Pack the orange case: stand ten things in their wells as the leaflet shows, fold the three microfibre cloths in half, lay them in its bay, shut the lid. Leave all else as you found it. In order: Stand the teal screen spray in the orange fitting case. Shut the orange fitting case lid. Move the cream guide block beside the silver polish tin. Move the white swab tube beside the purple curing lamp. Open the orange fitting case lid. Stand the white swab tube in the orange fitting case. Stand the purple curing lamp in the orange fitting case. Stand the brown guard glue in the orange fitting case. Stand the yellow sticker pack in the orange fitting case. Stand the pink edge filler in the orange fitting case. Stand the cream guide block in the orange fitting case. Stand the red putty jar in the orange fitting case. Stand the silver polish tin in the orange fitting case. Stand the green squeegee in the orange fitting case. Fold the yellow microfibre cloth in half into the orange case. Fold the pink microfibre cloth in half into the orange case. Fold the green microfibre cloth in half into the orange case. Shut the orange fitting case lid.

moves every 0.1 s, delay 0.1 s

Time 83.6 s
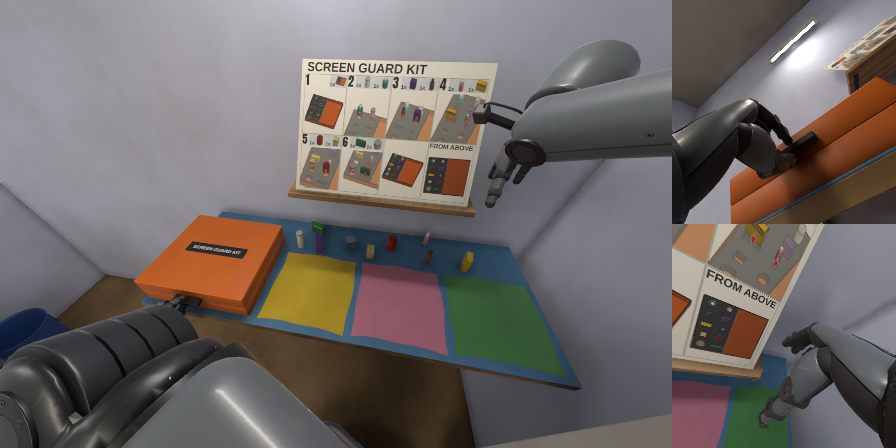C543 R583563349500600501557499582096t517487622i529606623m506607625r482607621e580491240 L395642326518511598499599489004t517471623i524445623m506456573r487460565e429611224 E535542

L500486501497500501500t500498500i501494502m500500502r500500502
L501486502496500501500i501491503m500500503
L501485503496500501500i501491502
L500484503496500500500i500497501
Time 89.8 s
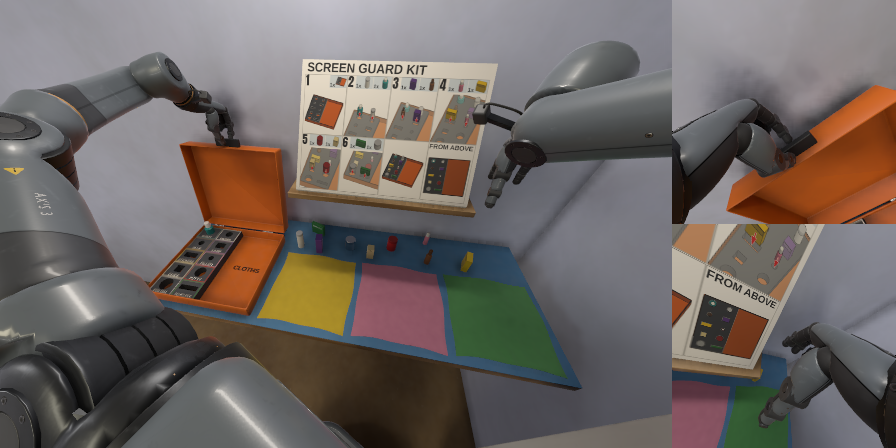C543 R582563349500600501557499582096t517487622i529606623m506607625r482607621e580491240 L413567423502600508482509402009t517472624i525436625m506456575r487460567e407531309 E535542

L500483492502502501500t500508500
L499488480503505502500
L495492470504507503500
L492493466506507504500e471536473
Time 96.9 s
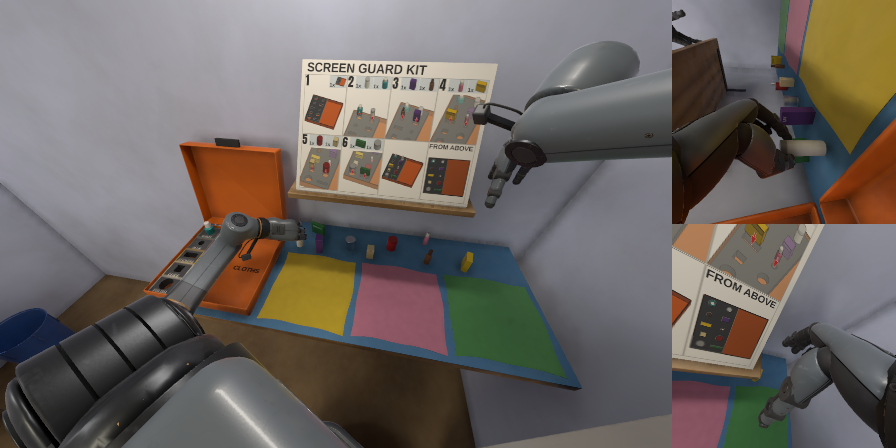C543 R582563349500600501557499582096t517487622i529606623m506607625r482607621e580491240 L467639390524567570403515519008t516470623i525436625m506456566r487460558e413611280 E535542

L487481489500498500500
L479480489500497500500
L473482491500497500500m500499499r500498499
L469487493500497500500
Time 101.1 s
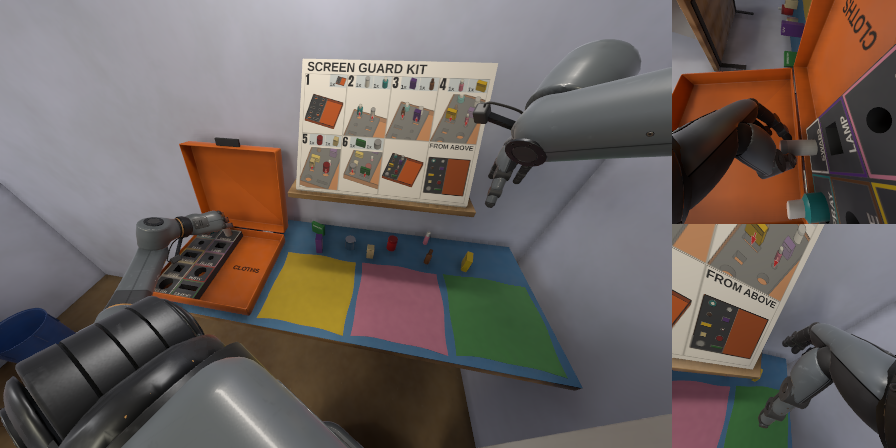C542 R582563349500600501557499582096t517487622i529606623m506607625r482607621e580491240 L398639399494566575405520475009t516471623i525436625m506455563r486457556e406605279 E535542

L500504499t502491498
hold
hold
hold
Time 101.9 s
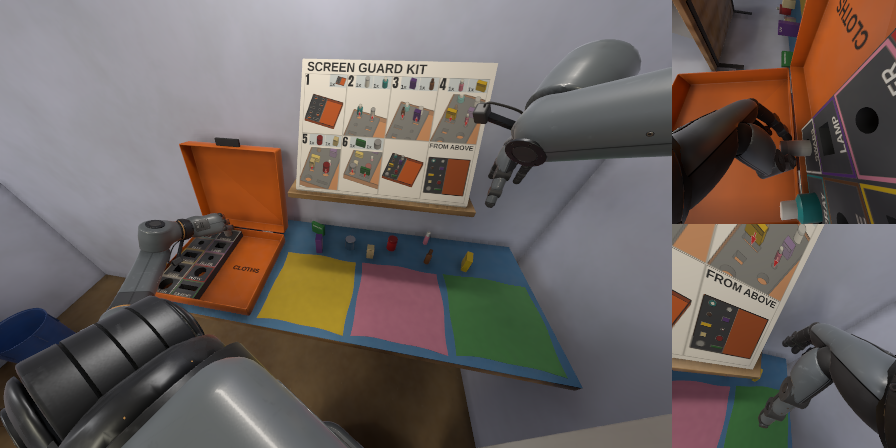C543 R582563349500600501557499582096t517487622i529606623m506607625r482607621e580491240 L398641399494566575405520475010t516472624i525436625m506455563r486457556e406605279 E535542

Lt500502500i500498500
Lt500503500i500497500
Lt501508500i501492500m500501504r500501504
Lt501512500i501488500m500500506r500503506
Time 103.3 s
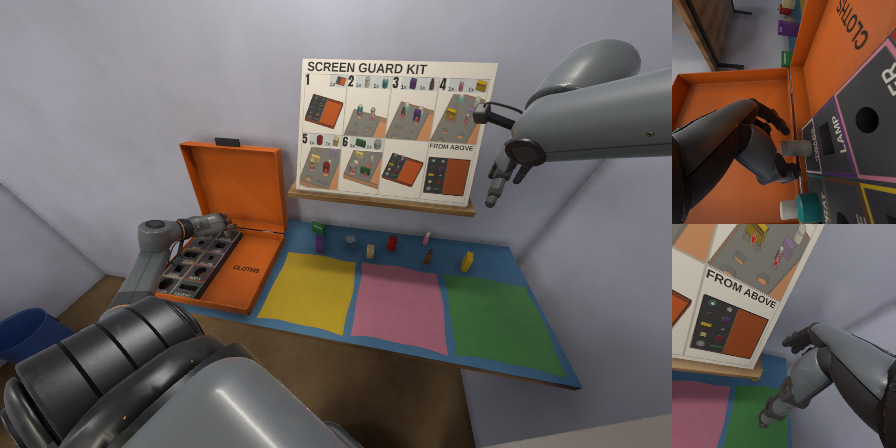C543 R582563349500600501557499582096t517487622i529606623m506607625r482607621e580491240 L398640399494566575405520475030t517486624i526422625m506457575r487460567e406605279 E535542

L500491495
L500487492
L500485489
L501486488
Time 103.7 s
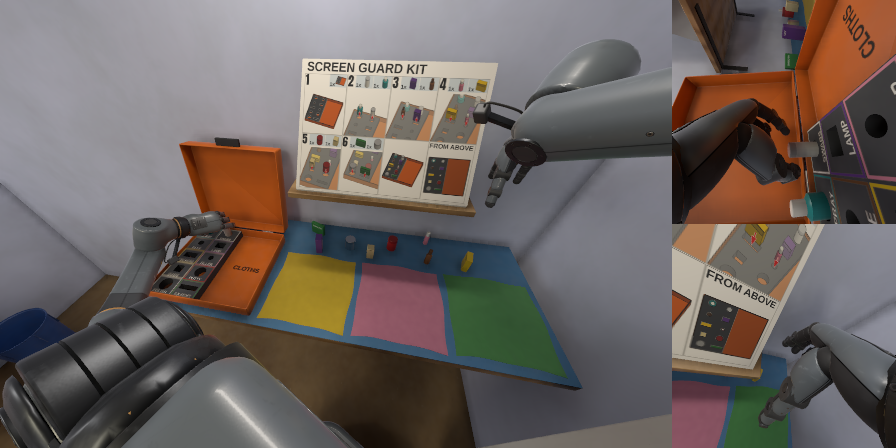C543 R582563349500600501557499582096t517487622i529606623m506607625r482607621e580491240 L398635396494566574405520475030t517486624i526422625m506457575r487460567e404604275 E535542

L502488488
L503491489501500500500
L503493491
L502496493
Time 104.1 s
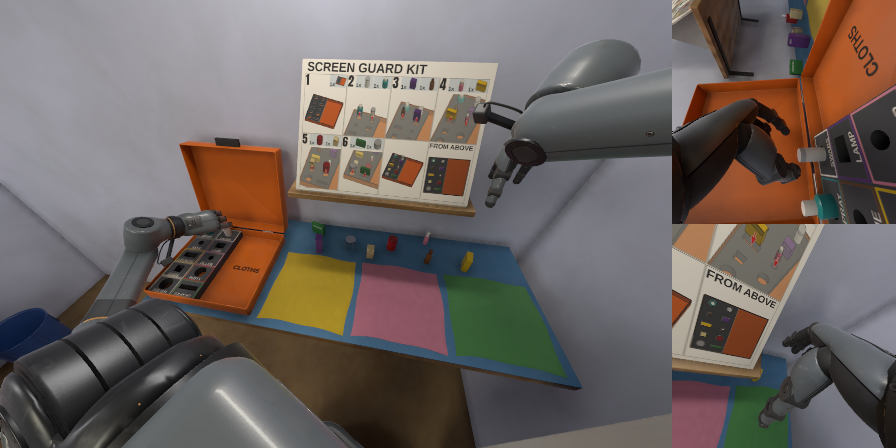C542 R582563349500600501557499582096t517487622i529606623m506607625r482607621e580491240 L400631391494566575405520475030t517486624i526422625m506457575r487460567e402603269 E535542

L500498496
L500499499
hold
hold
L500499500e497496499
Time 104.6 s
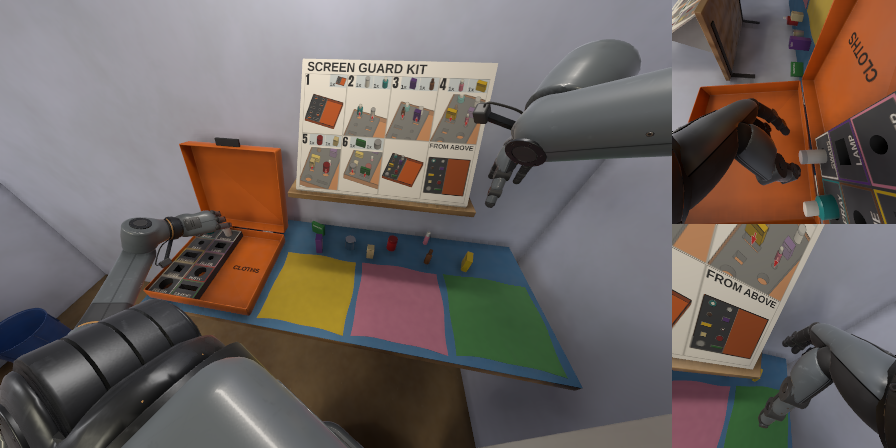C543 R582563349500600501557499582096t517487622i529606623m506607625r482607621e580491240 L400631390494566575405520475030t517486624i526422625m506457575r487460567e402603268 E535542

Le488486497
L500499500e482478495
Le482475496
Le484475497
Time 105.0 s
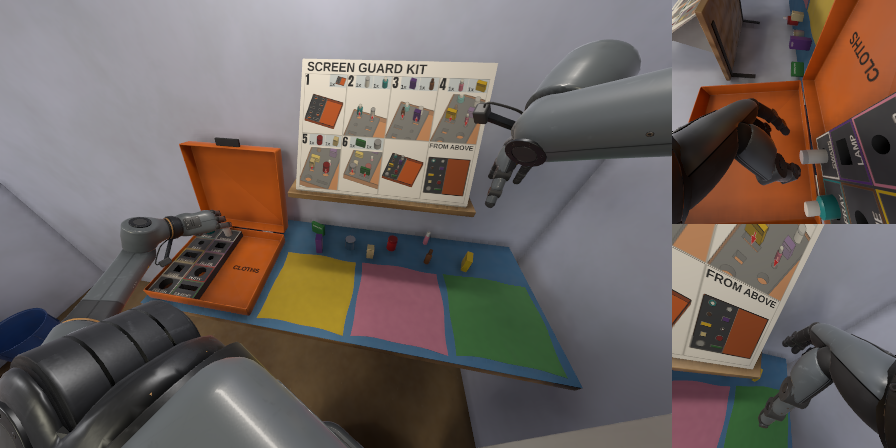C542 R582563349500600501557499582096t517487622i529606623m506607625r482607621e580491241 L400630390494566575405520475030t517486624i526422625m506457575r487460567e396595266 E535542

Le486476498
L501499500e487476500
Le489478501
L500500500
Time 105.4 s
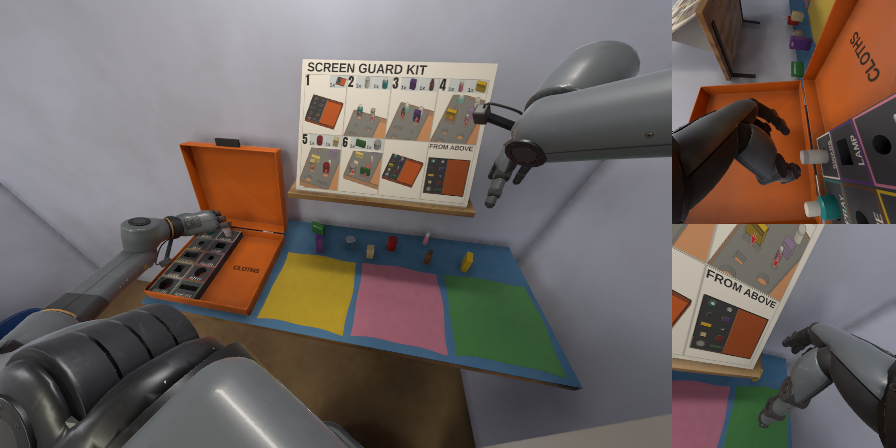C543 R582563349500600501557499582096t517487622i529606623m506607625r482607621e580491241 L400631390494566575405520475030t517486624i526422625m506457575r487460567e390585266 E535542

hold
hold
L504500498502498501500
L508500497503495503500
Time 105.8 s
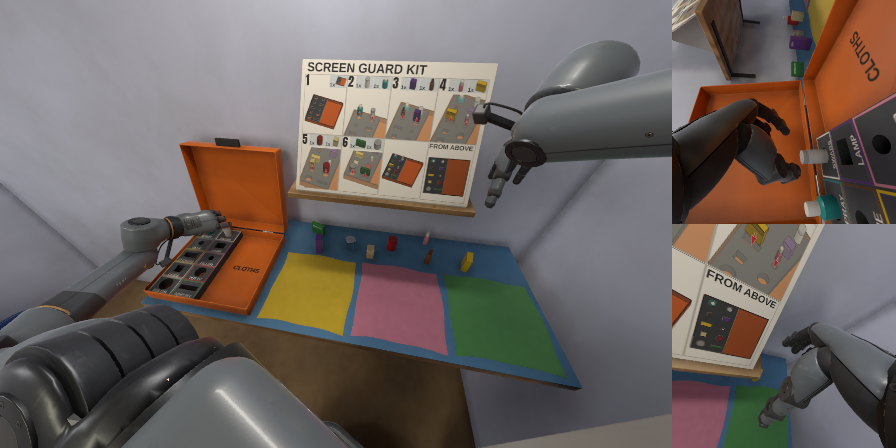C543 R582563349500600501557499582096t517487622i529606623m506607625r482607621e580491240 L401631390493565575406520474030t517486624i526422625m506457575r487460567e390585265 E535542

L511500495504493504500
L514501494506492504500
L517501494507490504500
L520501494507489505500
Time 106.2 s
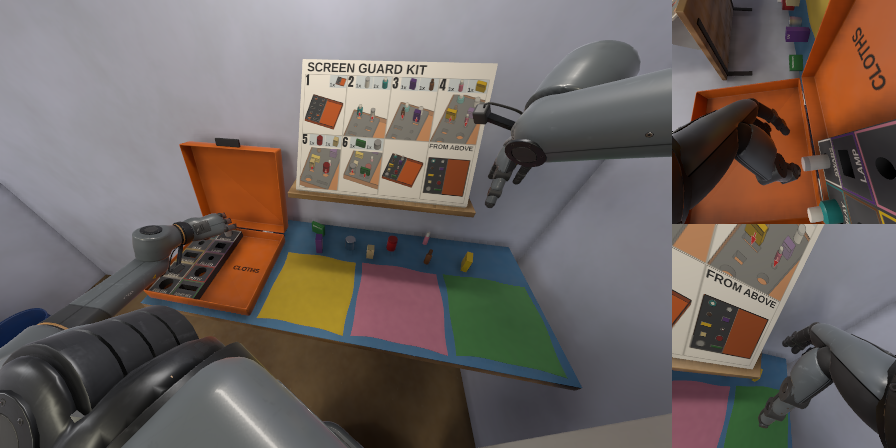C542 R582563349500600501557499582096t517487622i529606623m506607625r482607621e580491241 L406631388479558579408517464030t517486624i526422625m506457575r487460567e392588258 E535542

L521501494508489506500
L522501495508489506500
L523501495508489505500
L524502495508489505500
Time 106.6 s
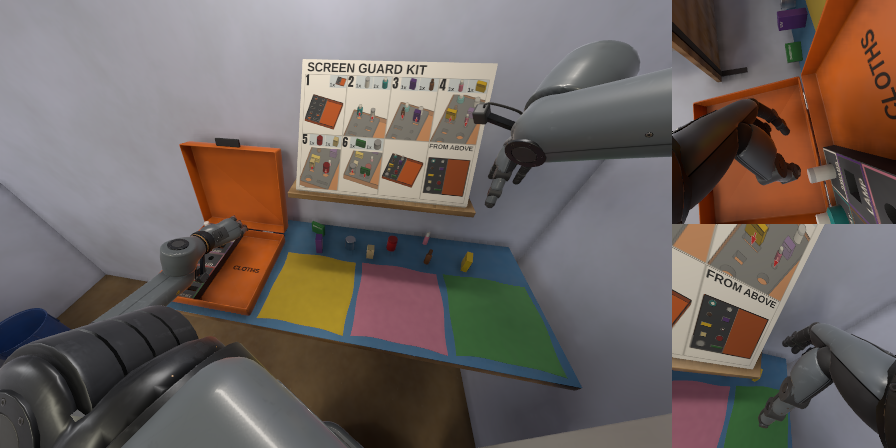C542 R582563349500600501557499582096t517487622i529606623m506607625r482607621e580491241 L414631386463548580414514452030t517486624i526422625m506457575r487460567e395593253 E535542

L524502496508489505500
L525501496507489505500
L526500496505488503500
L526499497503487501500
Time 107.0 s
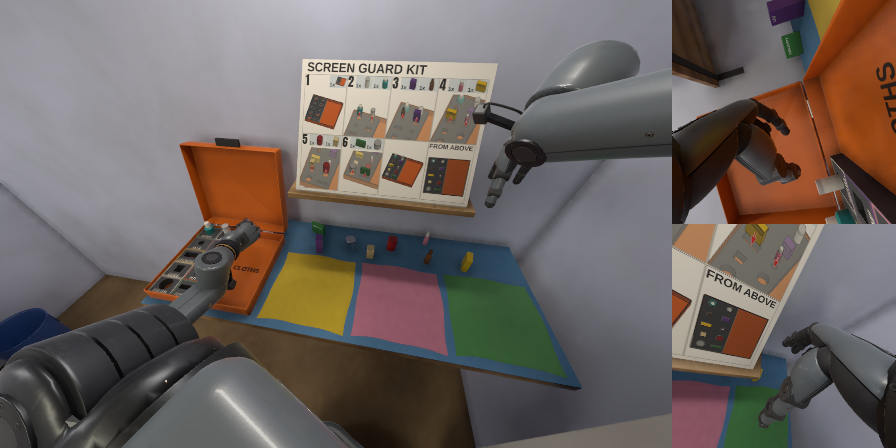C542 R582563349500600501557499582096t517487622i529606623m506607625r482607621e580491241 L425631384445535576423515437030t517486624i526422625m506457575r487460567e402602252 E535542

L527499498500486499500
L528499498498486497500
L528499498497486497500
L530499498497486497500
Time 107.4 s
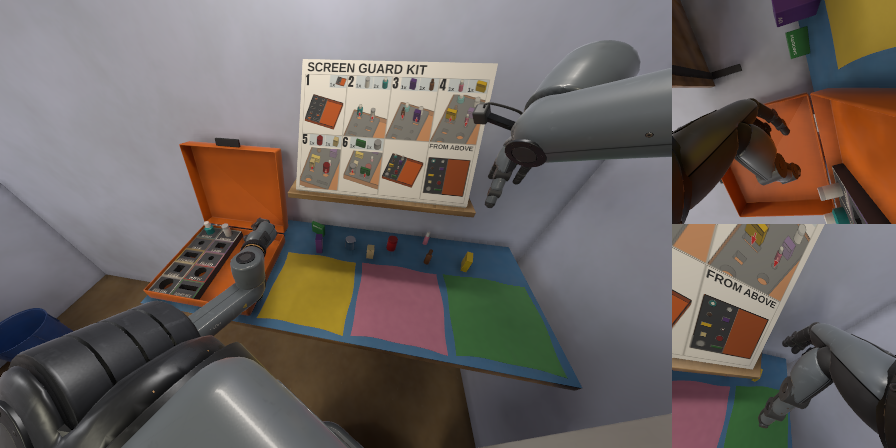C543 R582563349500600501557499582096t517487622i529606623m506607625r482607621e580491240 L437631383432538562439516423030t517486624i526422625m506457575r487460567e408609260 E535542

L531498499498486496500
L531498500498486496500
L531498501498486497500
L532498501498485497500e540518527
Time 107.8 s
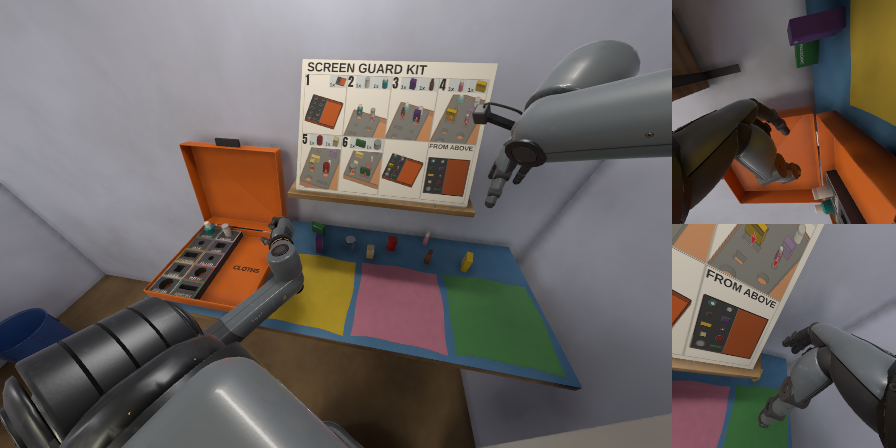C542 R582563349500600501557499582096t517487622i529606623m506607625r482607621e580491241 L450630382422544545457516411030t517486624i526422625m506457575r487460567e423620269 E535542

L533498501498485496500
L534499501498486496500
L537501502499487497500
L541502504499487497500
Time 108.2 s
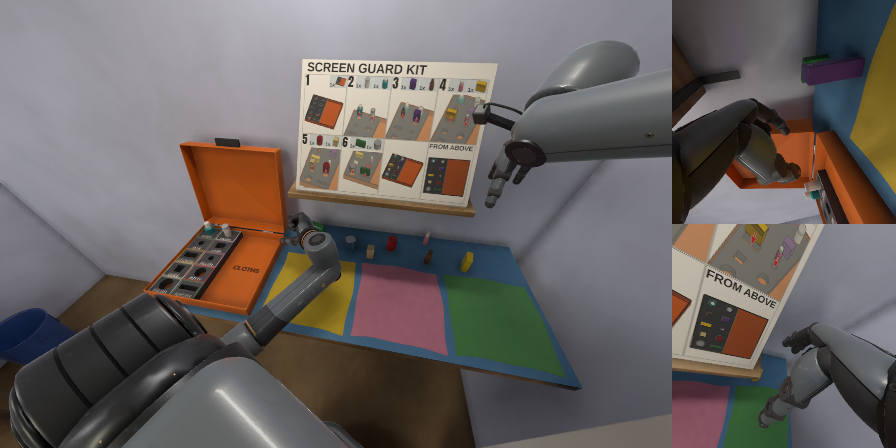C542 R582563349500600501557499582096t517487622i529606623m506607625r482607621e580491241 L465630382417549527478516404030t517486624i526422625m506457575r487460567e442625281 E535542

L544505506499488497500
L545507507500488497500
L539510507500488497500e537490529
L527512507500489497500e526488526
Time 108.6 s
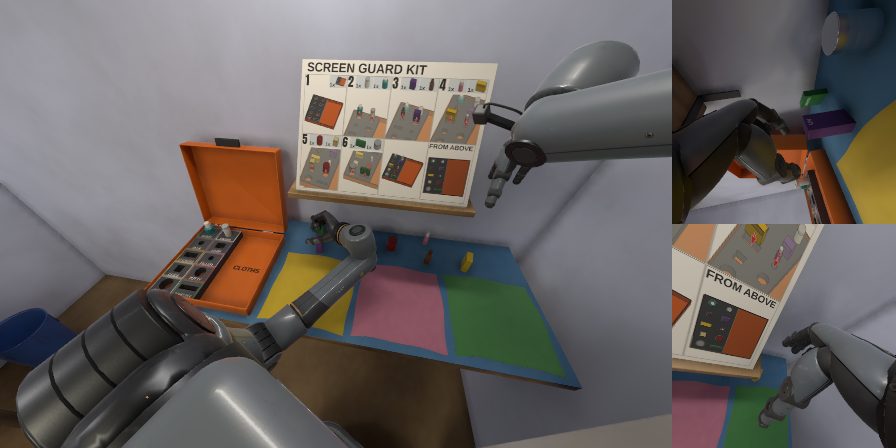C543 R582563349500600501557499582096t517487622i529606623m506607625r482607621e579491240 L483633385416553510497515401030t517486624i526422625m506457575r487460567e462623293 E535542

L512516507500493498500e516493514
L502519505500497499500
L496517503
L496513501
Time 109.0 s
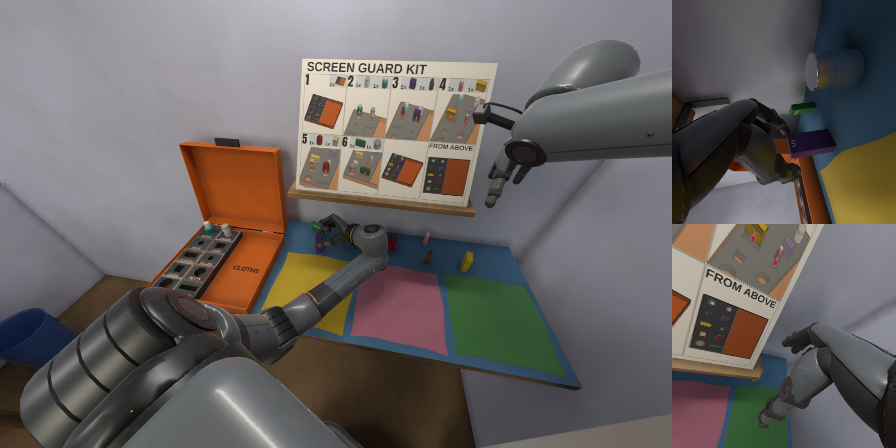C543 R582563349500600501557499582096t517487622i529606623m506607625r482607621e580491240 L486639387416554504505516401030t517486624i526422625m506457575r487460567e467621297 E535542

L497507500
hold
L500500500
hold
Lt500497500i500503500
L501499501t500494500i499505500
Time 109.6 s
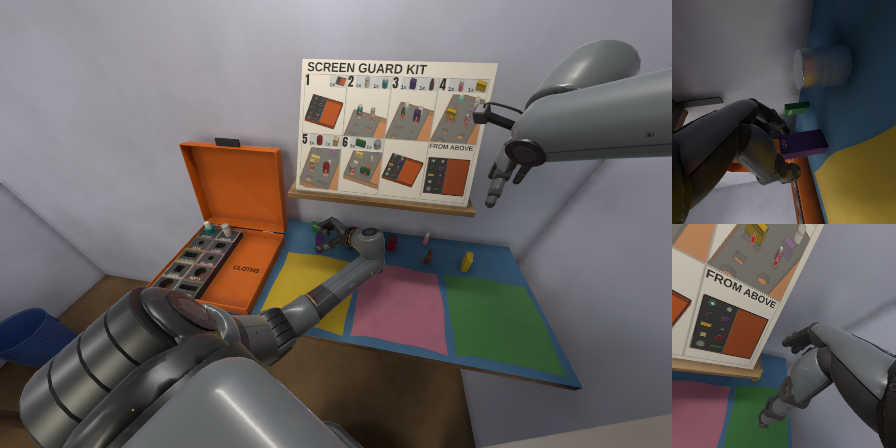C543 R582563349500600501557499582096t517487622i529606623m506607625r482607621e580491240 L485642387416554505505516401030t517486624i526422625m506457575r487460567e466621296 E535542

hold
L501499501t500495500i499505500
Lt500495500i499505500
Lt500495500i499505500
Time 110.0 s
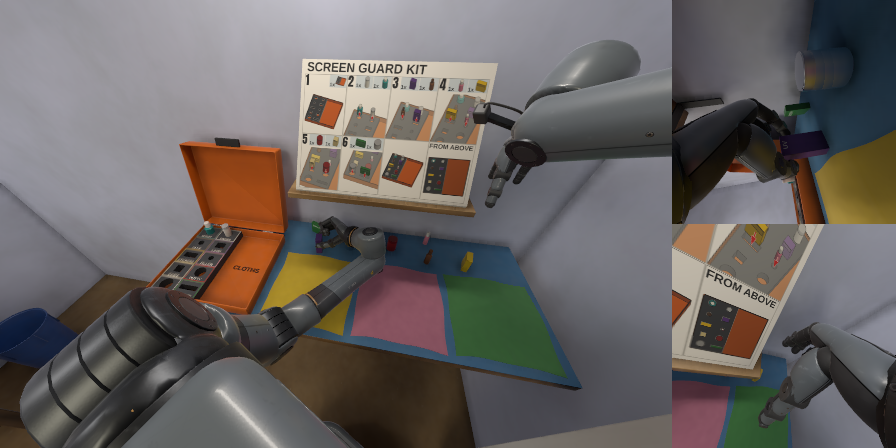C543 R582563349500600501557499582096t517487622i529606623m506607625r482607621e580491240 L486642388416554505505516401020t517479624i526429625m506457575r487460567e466621297 E535542

Lt500495500i499505500
Lt500495500i499506500
Lt500498499i500503499
Lt501494498i500506498m500500498r500500499
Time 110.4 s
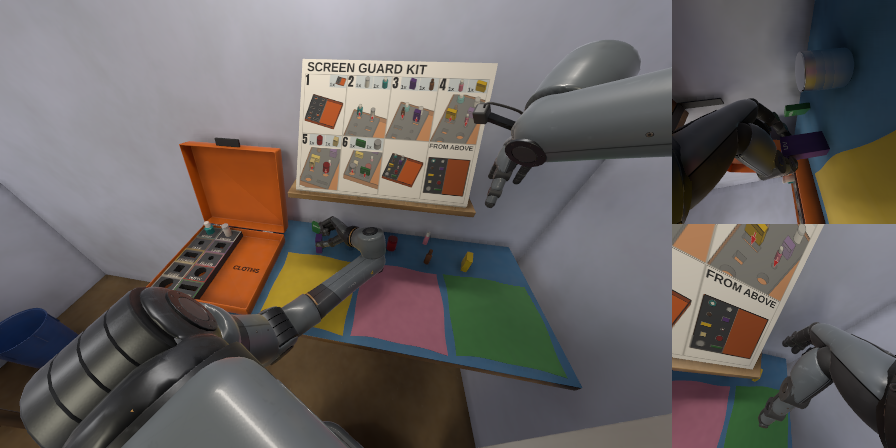C543 R582563349500600501557499582096t517487622i529606623m506607625r482607621e580491240 L486642388416554505505516401016t516477624i525432626m506457575r487460567e466621297 E535542

Lt501491498i499508498m500500497r500500497
L500500500
Lm500500497r500500497
Lm500500497r500500497
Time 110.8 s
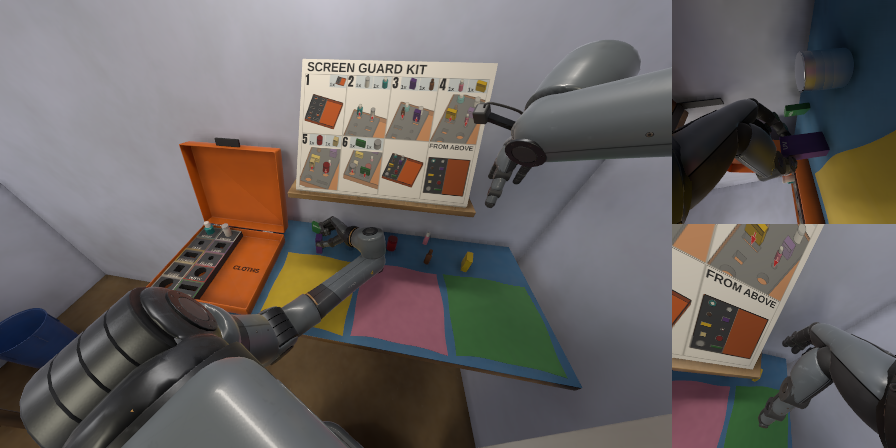C542 R582563349500600501557499582096t517487622i529606623m506607625r482607621e580491240 L486642388416554505505516401014t516475624i525432625m506457572r487460564e466621297 E535542

Li499508498m500500497
Lm500500497r500500497
hold
L500499499m500500497r500500497
L498495496
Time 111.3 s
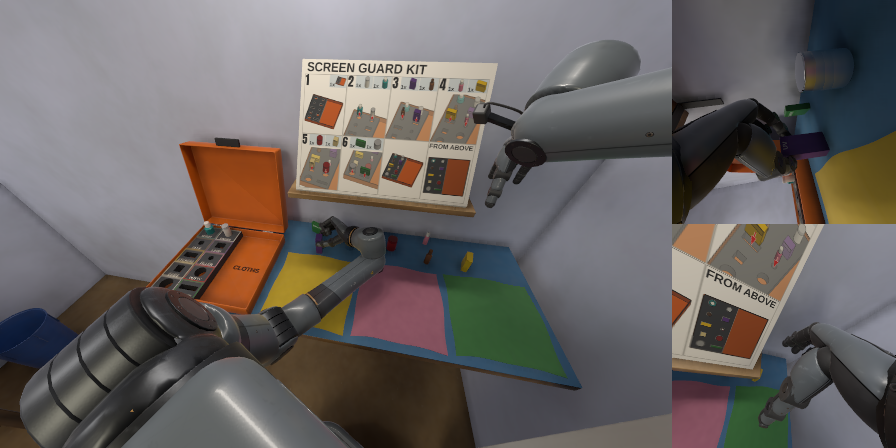C543 R582563349500600501557499582096t517487622i529606623m506607625r482607621e580491240 L486642388416554505505516401014t516475624i525432625m506456568r487460560e466621297 E535542

L496489493m500500497r500499498
L492485489500503500500
L487483487500506501500
L478483485500509502500m500499499r500499499
